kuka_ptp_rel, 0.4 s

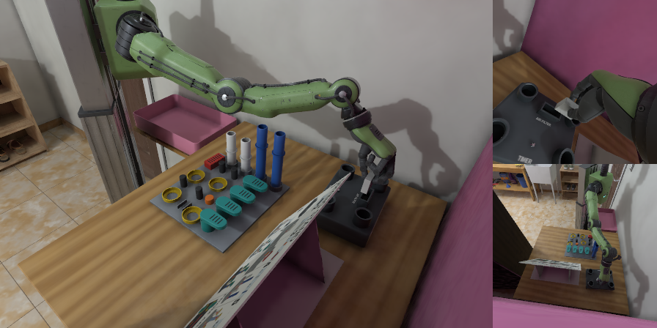R joints 62 40 40 -71 16, 618 -628 163, -7 -12 -99, 66 -75 4, 11, tips 15 34 124, 25 60 125, 6 60 125, -10 43 56. Torso joints 654. Base. Camera 184 -1145 662, 17 77 -61, 98 -21 0

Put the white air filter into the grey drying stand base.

PTP_REL {A1 -0.85, A2 -0.81, A3 0.61, A4 0.96, A5 -0.24}
GRIP(0.0)
